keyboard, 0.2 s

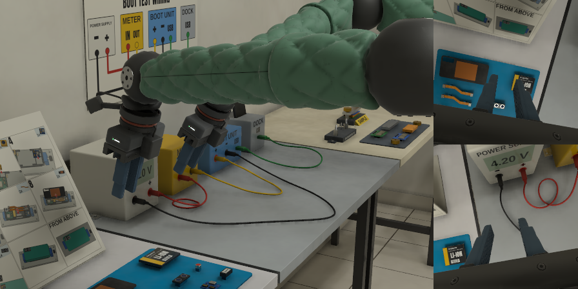R -59 445 1427, -39 89 22, 49 0 87, 40. L -158 420 1206, -22 97 12, 49 0 87, 26. Base. Camera 1349, 0 27 96, 100 -1 0

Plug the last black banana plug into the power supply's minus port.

R> d3 r2 s1
